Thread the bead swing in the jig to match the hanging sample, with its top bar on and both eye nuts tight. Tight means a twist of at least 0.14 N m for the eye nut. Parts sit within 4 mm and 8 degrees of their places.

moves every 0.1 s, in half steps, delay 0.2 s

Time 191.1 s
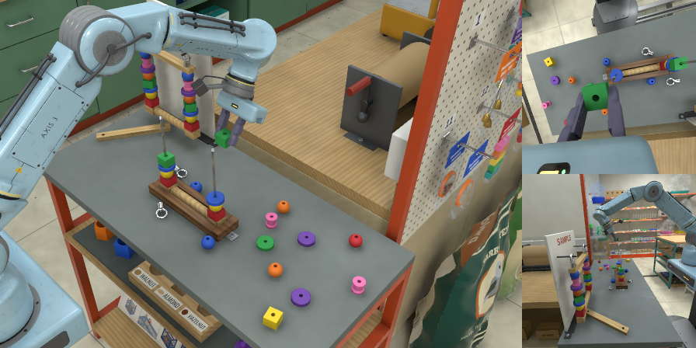C541 R482678485466587463426500567028e436608458

hold
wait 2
R484502502
R468506503
R466508503
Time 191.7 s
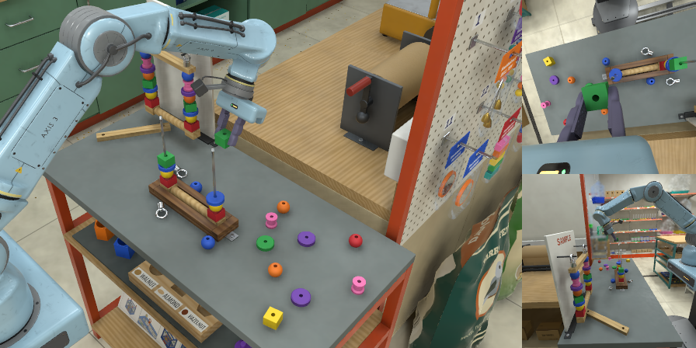C541 R481678485466586463426500567028e435608458

R476508501
R488510501
R496512501
R500514500
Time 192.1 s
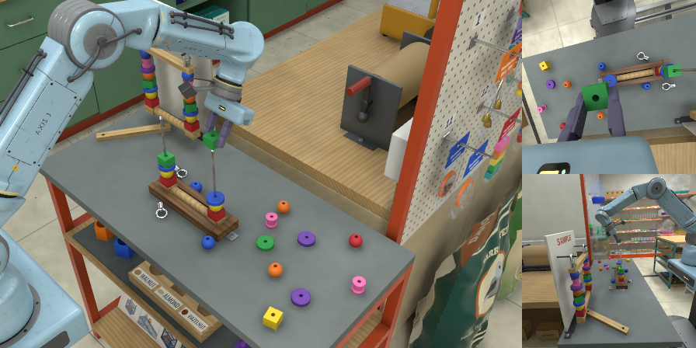C541 R475680485467587463426500567028e432605458

R500512500
R500508500
hold
hold
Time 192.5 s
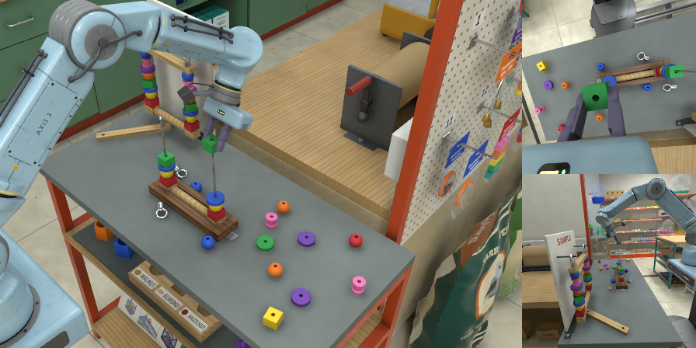C541 R475682485467587463426500567028e433606459

hold
R500518500
R500542500
R500564500
R500578500
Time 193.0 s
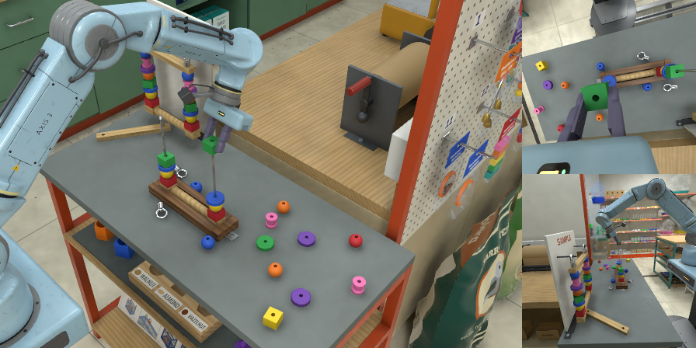C541 R475685485466587463426500567028e434608460

R500586500
R502588500
R500578500
R500562500502500500500
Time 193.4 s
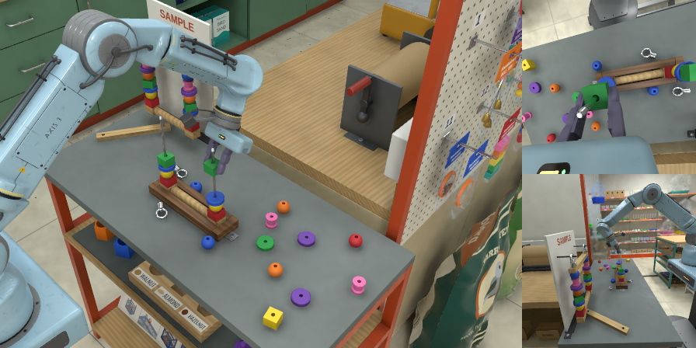C541 R475702485466586463426500567028e438615464

R500544500
R500532500
R500516502
R500506500500500500513
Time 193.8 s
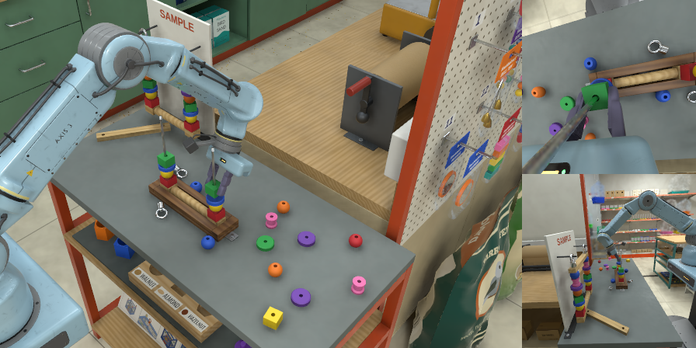C541 R475715485466587463426500567028e440621466

R500502500
hold
hold
hold
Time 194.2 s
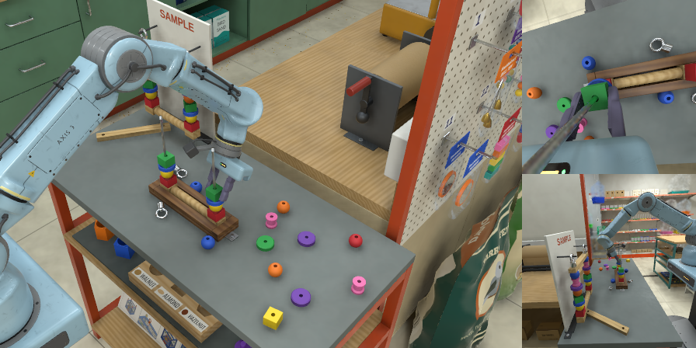C541 R475716485466587463426500567042e441621466

hold
hold
hold
R502476510
R506452517
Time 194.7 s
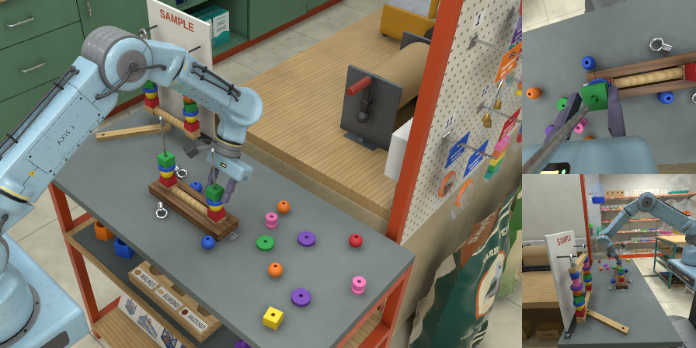C541 R475716485466587463426500567042e441621466

R510448516
R518456508502500498503
R535466490505500495500
R549474471507502494500
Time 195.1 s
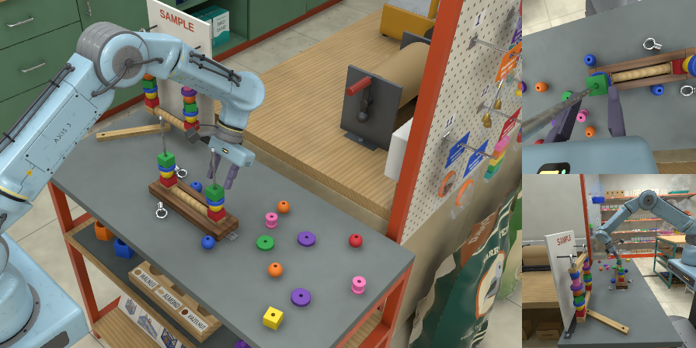C541 R477707488467587464426500567043e439618465

R553492451507500494500
R549508442503496497500
R549532434498494502500
R553556433493494506500
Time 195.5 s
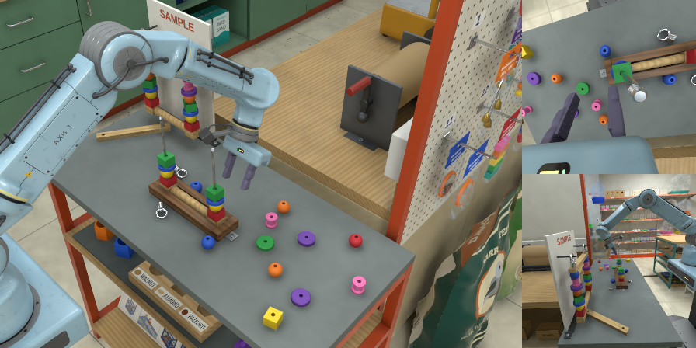C541 R488704479471590467426500567045e444616459

R559566434493494506500
R561564435495496503500
R561560435496496501500
R556556440498496500500
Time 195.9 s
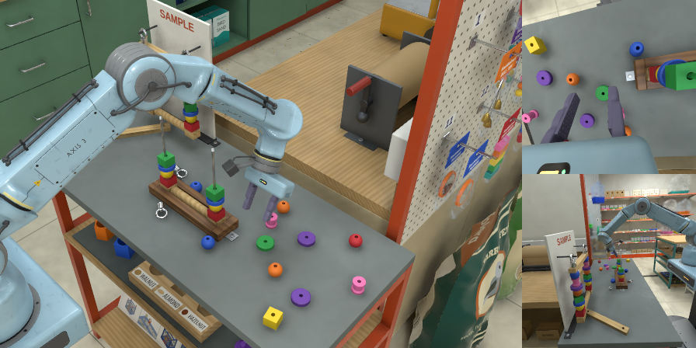C541 R500717465468587462423500564045e455627456

R543548452
R527538463500498500500
R512526479
R505512493
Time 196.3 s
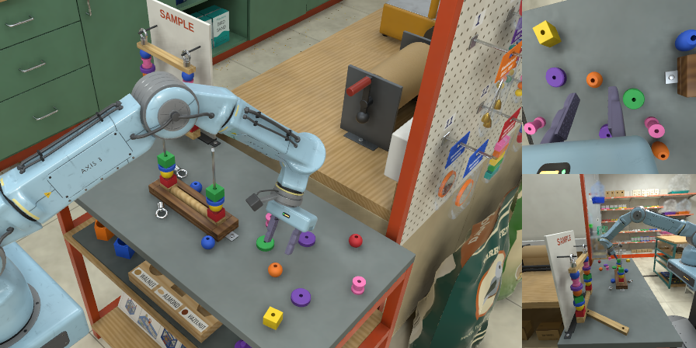C541 R510728454469586461422500562045e463637451

R500504498
hold
hold
R500500502
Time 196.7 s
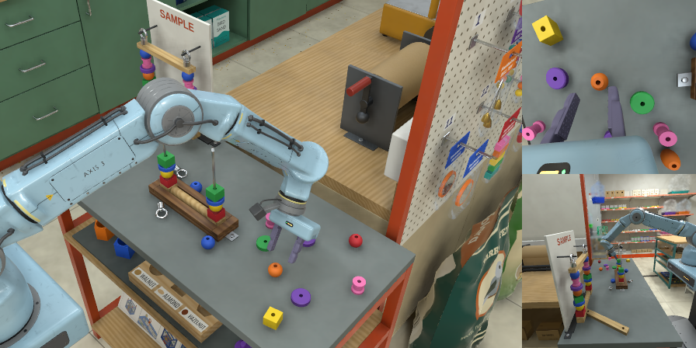C541 R510729453469587461421500562045e463638451

hold
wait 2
R495516497
R492534492e502514508
R492544490
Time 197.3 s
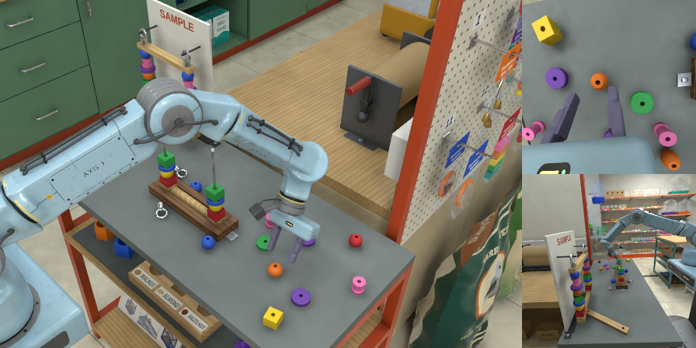C541 R510730453469587461421500562045e464638451

R492544490
R493532489
R498520492
R501508496
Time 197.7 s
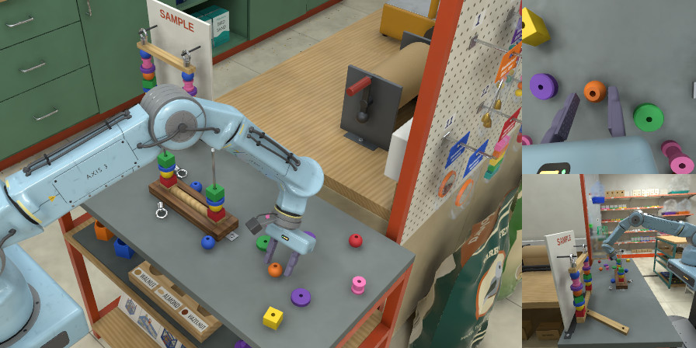C541 R508739450469586461421500562045e465642452

hold
R500500500
hold
R500500500500500500460
R500500500500500500460
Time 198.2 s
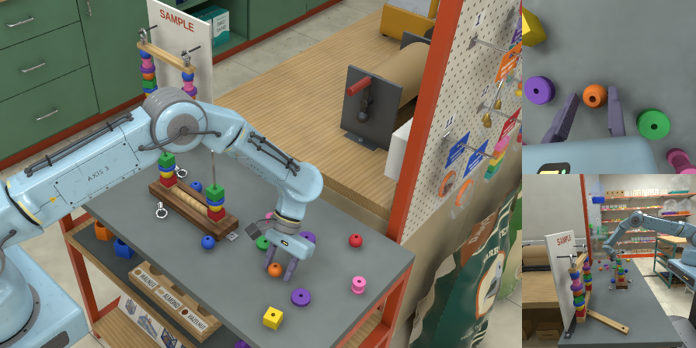C541 R508740450469587461421500562045e465643452

R500500500500500500460
R500500500500500500465
hold
hold
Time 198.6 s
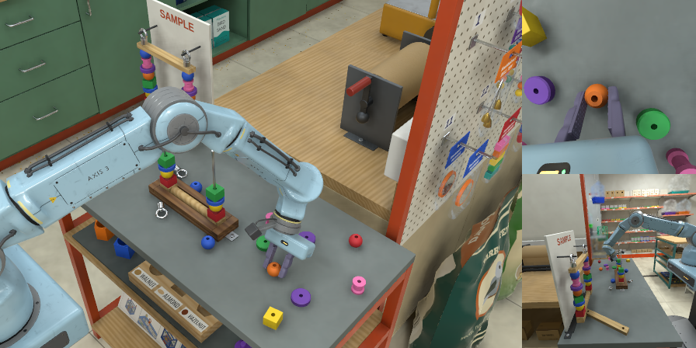C541 R508740450469587461421500562030e465643452

R500496500
R497476505
R492452510
R484428520500502500500
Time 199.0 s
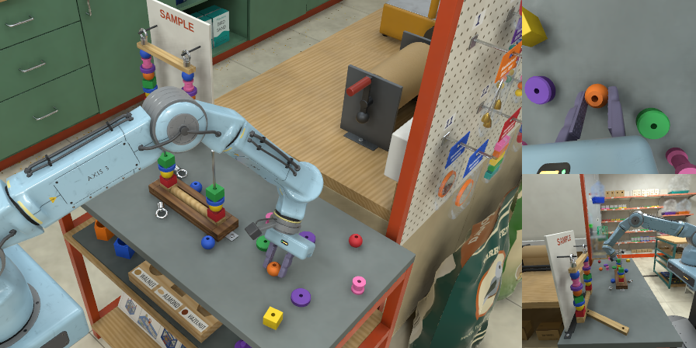C541 R508738450469587461421500562030e464641452

R478414530
R471408537500502500500
R468410540500504500500
R467412544
